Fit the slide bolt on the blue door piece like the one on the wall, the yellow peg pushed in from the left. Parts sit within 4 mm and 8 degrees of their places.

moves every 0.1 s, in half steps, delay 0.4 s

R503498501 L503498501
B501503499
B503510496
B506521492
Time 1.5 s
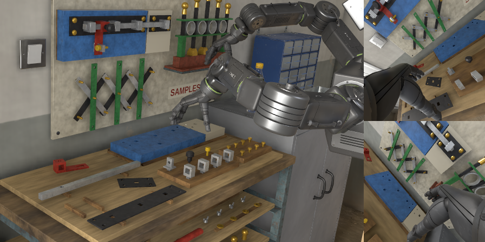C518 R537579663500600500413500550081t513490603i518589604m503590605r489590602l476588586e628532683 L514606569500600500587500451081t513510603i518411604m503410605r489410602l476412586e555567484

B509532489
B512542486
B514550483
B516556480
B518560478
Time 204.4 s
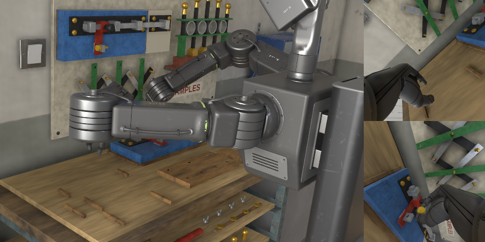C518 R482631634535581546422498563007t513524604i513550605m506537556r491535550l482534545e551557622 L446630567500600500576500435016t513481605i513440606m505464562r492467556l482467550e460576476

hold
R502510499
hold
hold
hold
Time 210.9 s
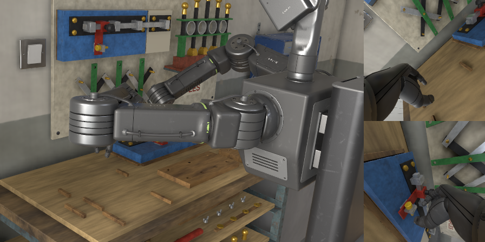C518 R490634642543579543425505566019t513517605i513559606m506537558r492533552l482533547e551561624 L452629562500600500576500436016t513481605i513440606m505464562r492467556l482467550e461577471

R559488462458500540500r500501501e605498555
R559490462459500537500
R557494463461500536500r500501501
R547504469469500530500 L502498499
R534514476476500523500
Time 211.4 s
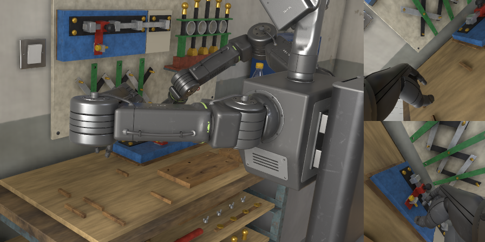C518 R499629634522595523424502565017t513518605i513560606m506537562r492533554l482532550e568552633 L452629562500600500576500435016t513481605i513440606m505464562r492467556l482467550e461577471

R520516486
R509512492
hold
hold
R503500498
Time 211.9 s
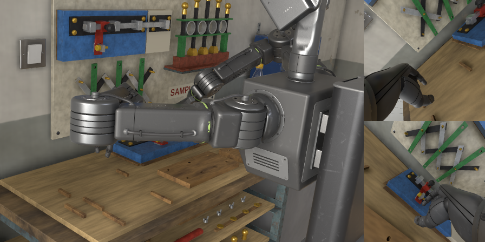C518 R507629627502600502424500565017t513518605i513560606m506537562r492534555l482532550e586554641 L452629562500600500576500436016t513481605i513440606m505464562r492467556l482467550e461577471

hold
hold
hold
hold
hold
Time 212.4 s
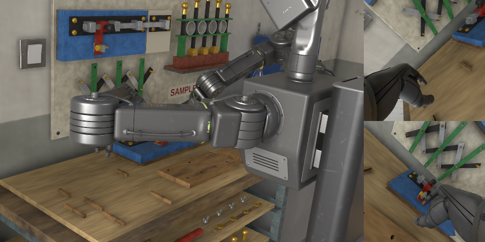C518 R507631627500600500424500565017t513518605i513560606m506537562r492534555l482532550e588556642 L452629562500600500576500436016t513481605i513440606m505464562r492467556l482467550e461577471

hold
hold
hold
hold
hold
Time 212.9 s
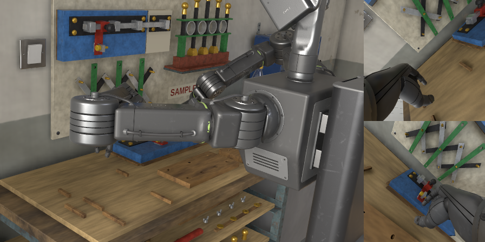C518 R508631627500600500424500565017t513518605i513560606m506537562r492534555l482532550e588556642 L452629562500600500576500436016t513481605i513440606m505464562r492467556l482467550e461577471

done
